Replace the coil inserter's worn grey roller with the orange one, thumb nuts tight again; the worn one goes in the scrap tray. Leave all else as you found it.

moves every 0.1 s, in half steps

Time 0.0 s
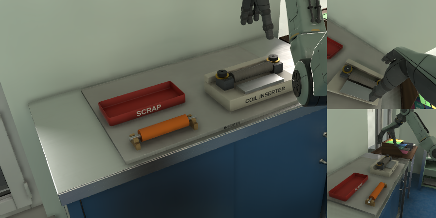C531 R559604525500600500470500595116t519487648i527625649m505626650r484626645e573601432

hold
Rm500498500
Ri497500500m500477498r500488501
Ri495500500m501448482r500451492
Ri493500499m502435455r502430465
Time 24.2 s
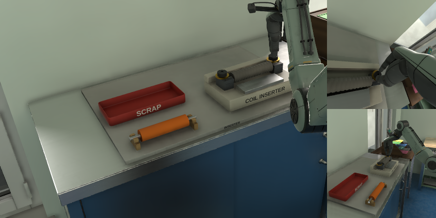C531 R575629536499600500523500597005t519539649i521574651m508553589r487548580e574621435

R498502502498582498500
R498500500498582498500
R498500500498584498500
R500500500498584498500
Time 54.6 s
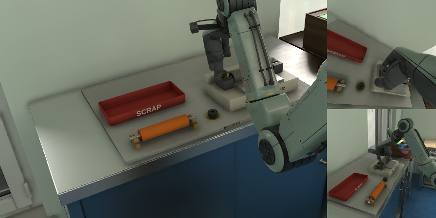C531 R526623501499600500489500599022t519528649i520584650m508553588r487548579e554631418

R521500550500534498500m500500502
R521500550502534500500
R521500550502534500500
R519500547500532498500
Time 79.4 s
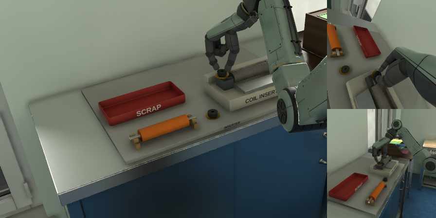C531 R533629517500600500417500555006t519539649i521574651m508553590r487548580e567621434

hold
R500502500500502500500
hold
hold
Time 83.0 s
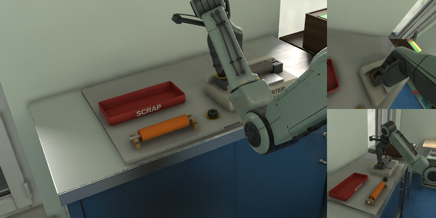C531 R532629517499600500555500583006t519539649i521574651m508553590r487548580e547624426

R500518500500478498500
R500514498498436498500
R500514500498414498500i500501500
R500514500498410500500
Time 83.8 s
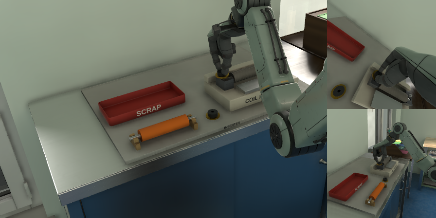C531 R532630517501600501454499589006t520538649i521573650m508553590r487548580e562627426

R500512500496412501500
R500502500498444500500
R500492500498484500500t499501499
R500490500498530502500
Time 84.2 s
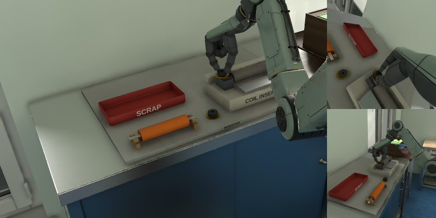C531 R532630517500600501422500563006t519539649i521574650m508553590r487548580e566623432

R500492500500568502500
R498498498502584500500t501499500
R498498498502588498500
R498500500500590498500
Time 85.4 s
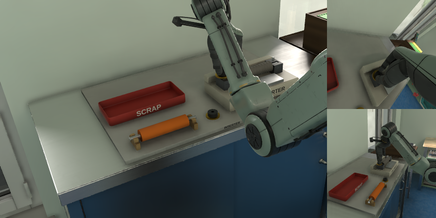C531 R532630517500600501544499590006t521538648i521573650m508553590r487548580e549625424

R500514500498412500500
R500514500498408500500
R500514500498408500500t498501501
R500514498498408500500
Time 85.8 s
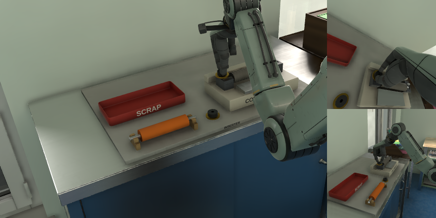C531 R532630517500600501478499598006t521538648i521573650m508553590r487548580e559628424

R500514500498408500500
R500514500498408502500t498500500
R502508500498426502500
R502496502498462502500
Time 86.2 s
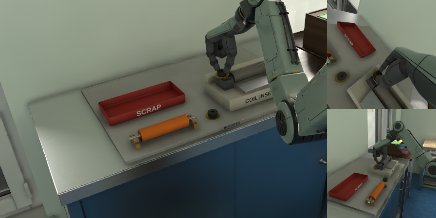C531 R532630517500600501424500565006t520539649i521574650m508553590r487548580e566623431

R500490502
R500492500
hold
Rt501500500
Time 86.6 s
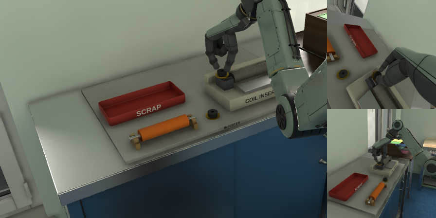C531 R532629517500600500421500562006t518539649i521574650m508553590r487548580e566622433

hold
R500500500500516500500
R498500500500554500500
R498500500500580500500
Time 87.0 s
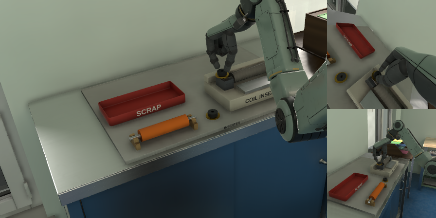C531 R533629517500600500429500570006t519539649i521574650m508553590r487548580e565624430

R498500498500588498500
R498500500500590498500
R498500500500590498500
R500500500500590498500
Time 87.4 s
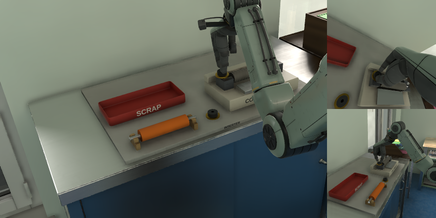C531 R532629517499600499497501600006t519539649i521574650m508553590r487548580e556627424

R500500500500590498500
R498502500500584498500
R498510500500552498500
R500520500500512498500
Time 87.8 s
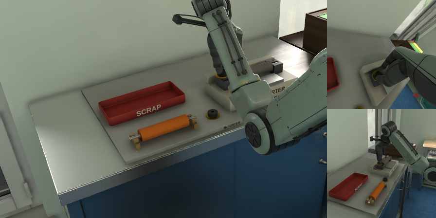C531 R532629517499600500549500587006t519539649i521574650m508553590r487548580e548624425

R500516500500464498500
R500514498498428498500
R500514500498412500500
R500514502498410500500i500499500
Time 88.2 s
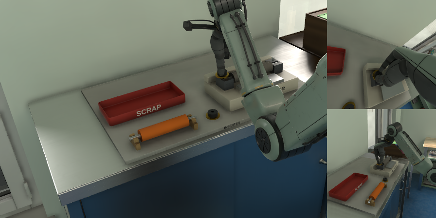C531 R532630517500600500510500600006t520539649i521574650m508553590r487548580e554628423

R500514500500410500500
R500514500500410500500
R500514500498408502500
R500514500498408502500t498500499
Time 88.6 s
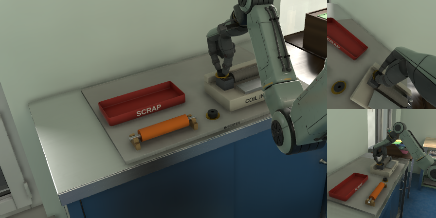C531 R532630517501600501445500583006t520539649i521574650m508553590r487548580e563626427

R500514502498410500500
R500514500498410500500
R500506500498430502500
R502494500498466502500
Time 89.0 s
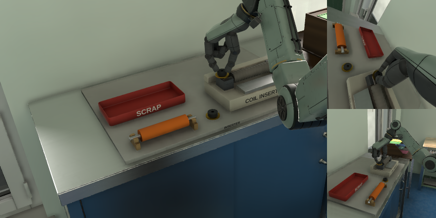C531 R532630517500600501406500535007t520538648i521573650m508553590r487548580e568618438

R502488500500512502500
R500492500500556500500
R498496498500580500500t501501501
R498498498500586500500
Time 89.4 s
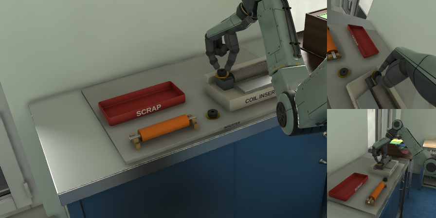C531 R532628517500600500423500564006t519538648i521573650m508553590r487548580e566622433

R498500500500588500500
R500500500500590500500
R500500500500590498500
R498500500500588498500
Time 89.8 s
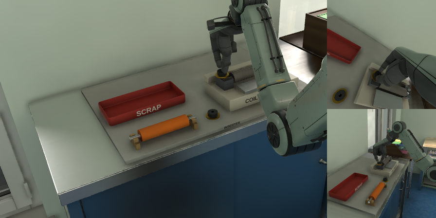C531 R533628517499600499481500598005t519539649i521573650m508553590r487548580e559627425

R498500500500588498500
R498500500500590498500
R498502500500584498500
R498512502500550498500
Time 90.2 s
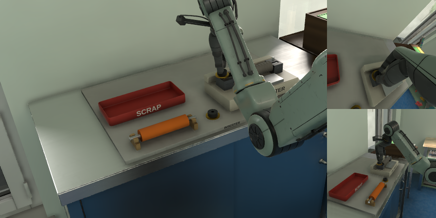C531 R532629517499600500547501588005t519539649i521573650m508553590r487548580e549625425

R498520500500506498500
R500516498500460498500i500501500
R500516500498426498500
R500514500498412498500
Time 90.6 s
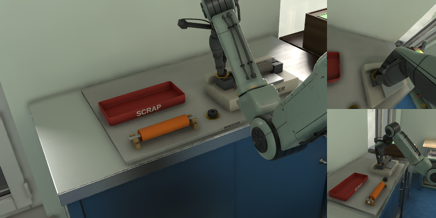C531 R532630517500600501525499597005t520539649i521573650m508553590r487548580e552627423

R500514500498408500500t499499499
R500514500498408500500
R500514500498410500500
R500514500498410500500
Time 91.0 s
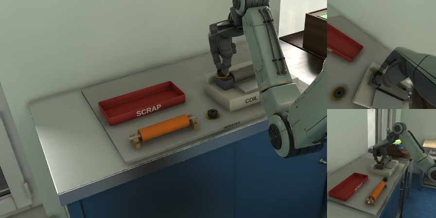C531 R532630517501600501458499591006t520539648i521573650m508553590r487548580e561627426

R500514500498408500500i500501501
R500514500498408502500t498500501
R500514500496410501500
R500506500498434500500
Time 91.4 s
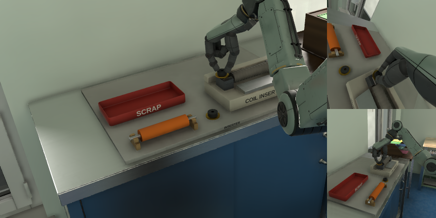C531 R532630517500600501410500544006t519538649i521573650m508553590r487548580e567619436

R500494502498470500500
R500490500i500502500
hold
R500496500t501500500i500500499
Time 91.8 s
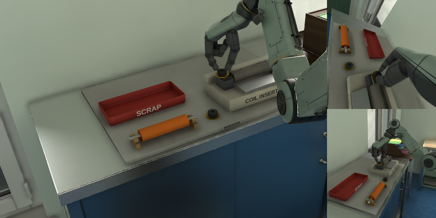C531 R532629517500600500405500532007t518538649i521574650m508553590r487548580e568617439

Ri500499500
hold
hold
R500500500500538500500
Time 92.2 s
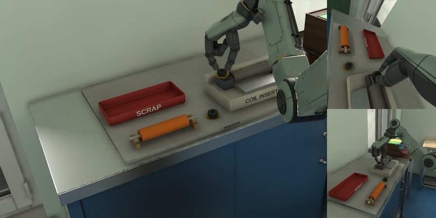C531 R532628517500600500405500532006t519538649i521574650m508553590r487548580e568616439

R500500498500576500500
R501500496500588500500
R498498498502588500500
R498500500502588500500
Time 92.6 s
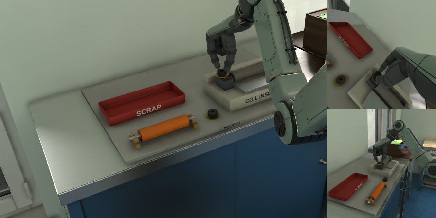C531 R532628516500600500442500581006t519538649i521573650m508553590r487548580e564625429

R500500502500590500500
R500500500500590498500
R498500498500588498500
R498500500500590498500
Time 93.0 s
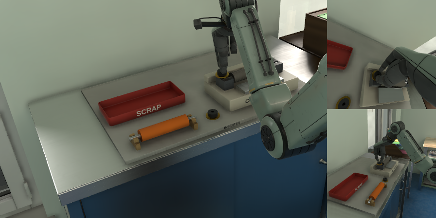C531 R532628517499600500506500600006t519538649i521573650m508553590r487548580e555627424

R498500500500592498500
R498508500500570498500
R498518500500530498500
R500518500500482498500
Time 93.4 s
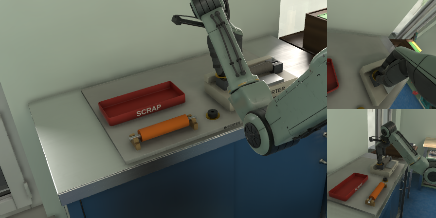C531 R532629517499600501553499585006t519538649i521573650m508553590r487548580e548624425

R500516498498440498500i500501500
R500516500496416499500
R500516500496410499500i500501500
R500516500498408500500
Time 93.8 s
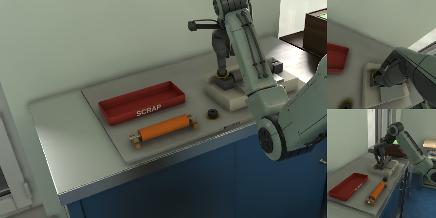C531 R532630517500600501500499600006t520538649i521572649m508553590r487548580e556628423

R500516498498408500500t499501499i500502501
R500514498498410500500
R500516500498410500500t499501499
R500516500496410499500
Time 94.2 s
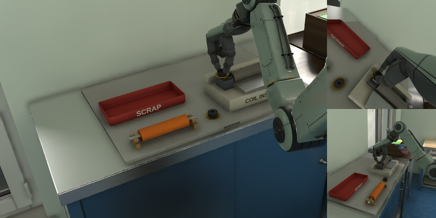C531 R532630517501600502443499582006t520538648i521573650m508553590r487548580e564625429

R500516500496408499500i499503501
R500512500496418501500t498502500
R500502500496452501500
R500492500498492500500i499504501
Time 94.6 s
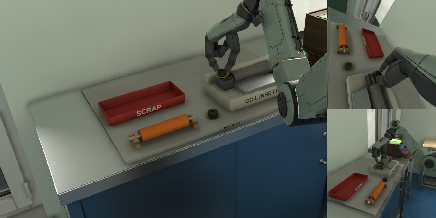C531 R532629517500600500406500533005t519539648i521573650m508553590r487548580e568617439

R500492498500538500500
R498494498500574500500t501500500i500501500
R498496498500586500500t501499501i500498500
R498498500500588500500t501499500
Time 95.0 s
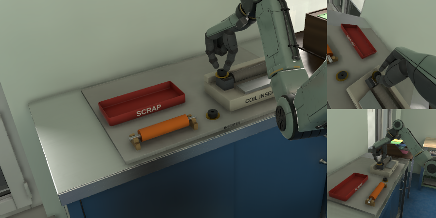C531 R532628517500600500430500571006t519540648i521575651m508553590r487548580e565623431

R500502500500590500500
R500500500500588498500
R500498500500588498500
R498500500500588498500
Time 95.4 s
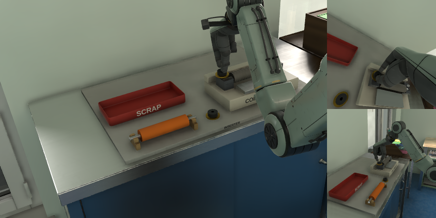C531 R532628517499600499491501600006t519539648i521574651m508553590r487548580e557627425

R498500500500590498500
R498500500500592498500
R498508500500566498500
R498520500
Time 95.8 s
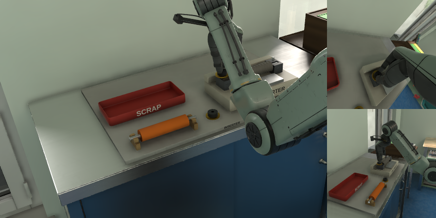C531 R532629517499600500551500586006t519539648i521574651m508553590r487548580e548624425

R500518500500478498500
R500514498498436498500i500501500
R500514500498414498500
R500514500498408500500t499500501
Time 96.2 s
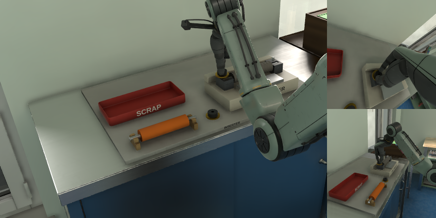C531 R532630517500600501516499599006t520539648i521573650m508553590r487548580e553627423

R498514500498408500500i500501500
R498514500498410500500
R500514500498410500500
R500514500498408502500
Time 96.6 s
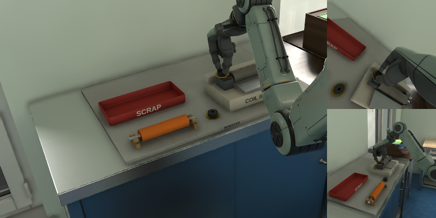C531 R532630517501600501450499586006t520539649i521574650m508553590r487548580e562627427

R500514500498408502500
R500514500498408500500
R500510500498420500500t500500499
R500498500498454502500
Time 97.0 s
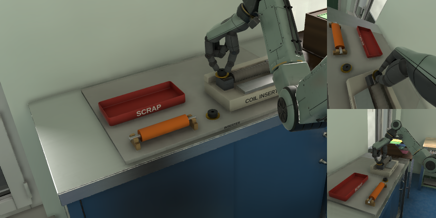C531 R532630517500600501407500537006t519539649i521574650m508553590r487548580e567618437

R500490500
R498490500
hold
hold
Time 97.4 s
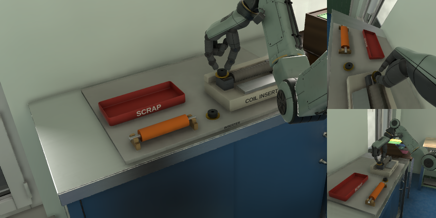C531 R532628517500600500405500531006t520539648i521574650m508553590r487548580e568616439

hold
hold
R500500500500538500500
R500500500500576500500
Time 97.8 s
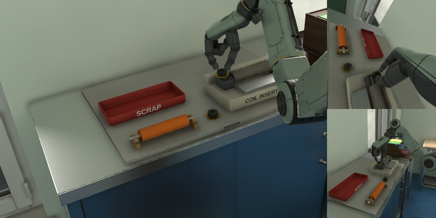C531 R532628517500600500410500543006t520539648i521574650m508553590r487548580e567618437

R501500496500588500500
R498498498500590500500
R500500500500590500500
R500500502500590498500
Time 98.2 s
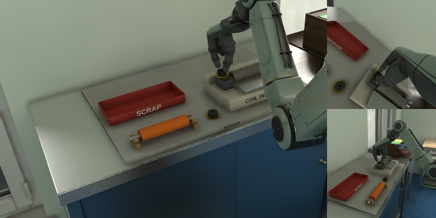C531 R532628517499600500457500590006t520539648i521574650m508553590r487548580e562626427

R500500500500590498500
R498500498500590498500
R498500500500592498500
R498500500500592498500
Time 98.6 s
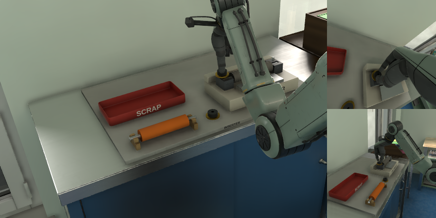C531 R532628517499600500525501597006t520539648i521574650m508553590r487548580e552626425

R498506500500568498500
R498518500500530498500
R500520500500484498500
R500512498498440498500
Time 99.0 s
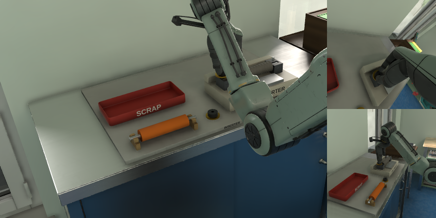C531 R532630517499600501547499588006t520539648i521574650m508553590r487548580e548625425

R500512498498414498500
R500512500498408500500t499500501i500499500
R500512500498408500500
R500512500498408502500
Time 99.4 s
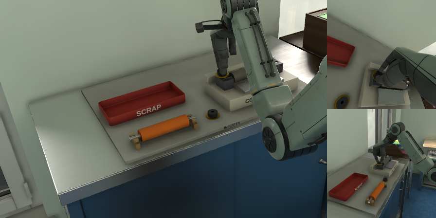C531 R532630517501600501483500598006t520538649i521574650m508553590r487548580e558628424

R500512500498408502500
R500514500500408502500t499500500
R500514500500408502500
R500514500498408500500
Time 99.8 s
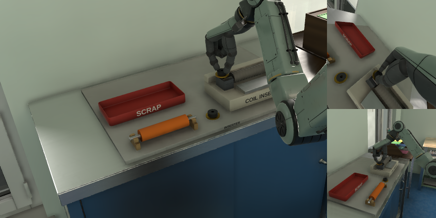C531 R532630517500600501423499564006t520538649i521574650m508553590r487548580e566623432

R500510500498418500500
R500500500498452502500t498501500
R500490500498484502500
R500490500
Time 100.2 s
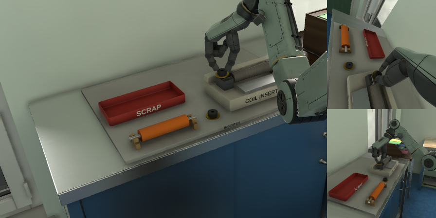C531 R532629517500600500405500531007t519538649i521574650m508553590r487548580e568616439

Rt500501499
hold
Rt501500500
R500500500500508500500t501497500i500502500
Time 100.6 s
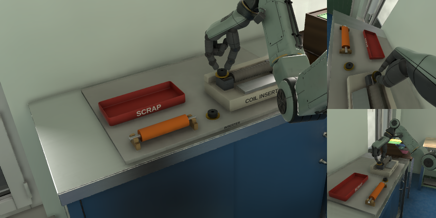C531 R532628517500600500405500530005t519540648i521573650m508553590r487548580e568616439

R500500500500540500500t501494500i499506500
R500500500500570500500t501491500i499509500
R500498498500582500500t500492500i499508500
R500498498500584500500t500494500
